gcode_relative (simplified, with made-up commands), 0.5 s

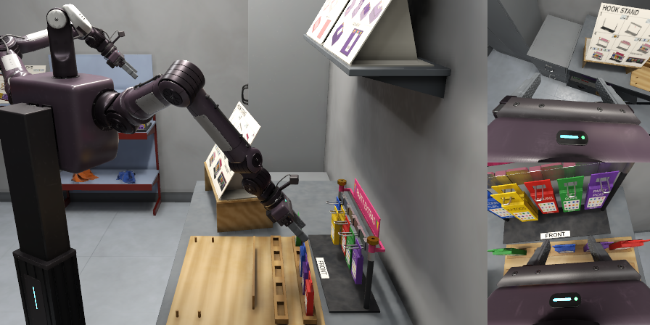R 238 -720 170, 32 -57 -76, -87 -49 0, 74. L 586 221 510, 48 -50 -72, -72 -69 0, 110. Base. Camera -929 -1208 827, 81 48 -33, 51 -86 0

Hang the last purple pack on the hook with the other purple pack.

T1 G91 G1 X-77.7 Y-4.0 Z-30.3 A0.1 B0.0 C-0.4 S74.1
T2 G91 G1 X0.1 Y-0.3 Z0.0
